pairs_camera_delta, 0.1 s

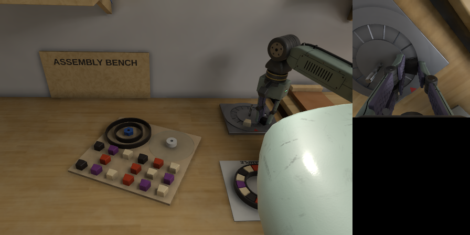R 305 -1 906, -3 82 57, 73 41 -55, 21. Base. Camera 543, 3 -82 -57

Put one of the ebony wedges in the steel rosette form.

grip=+10
